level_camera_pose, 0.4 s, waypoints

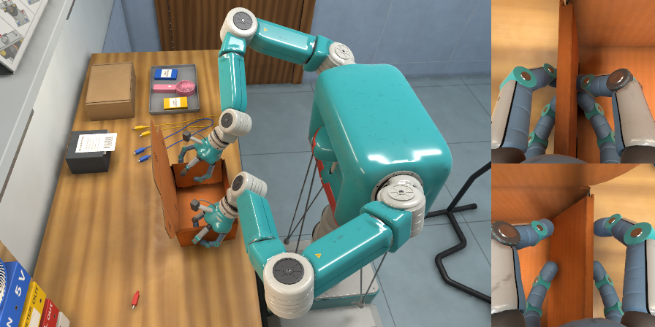R -138 898 763, -63 76 -16, 38 48 79, 52, tips 0 -33 123, 33 0 123, 0 32 123, -33 0 123. L -96 932 551, -60 77 -20, -70 -39 60, 10, tips 0 10 119, 15 0 119, 0 -14 118, -13 0 118. Base. Camera 958, 2 75 66, 100 -3 0
R465725441437576484538548579052t500500500i500500500m500500500r500500500 L476733388440577480430461560010t500500500i500500500m500500500r500500500 B500500500

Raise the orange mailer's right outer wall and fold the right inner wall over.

R465725441437576484538547579048t500503500i497500500m500497499r503500500 L476734388439576480431460560000t502490494i484495490m508518488r503495498
